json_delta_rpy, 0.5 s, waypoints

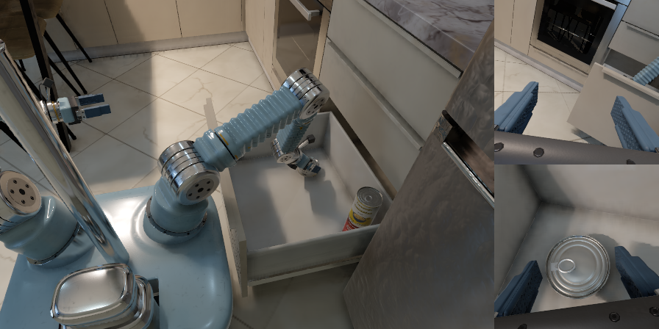R 353 -656 52, 29 -63 -72, -91 -42 0, 94. L 479 45 367, 31 -94 -14, -93 -33 17, 94. Camera -443 -235 955, 67 -14 -73, -22 -98 -1

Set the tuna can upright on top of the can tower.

{"right": {"position": {"x": 3.6, "y": -7.5, "z": -22.9}, "rotation": {"roll": -0.1, "pitch": 0.1, "yaw": 0.0}}, "left": {"position": {"x": 0.0, "y": -0.1, "z": -0.1}, "rotation": {"roll": -0.1, "pitch": -0.1, "yaw": 0.0}}}
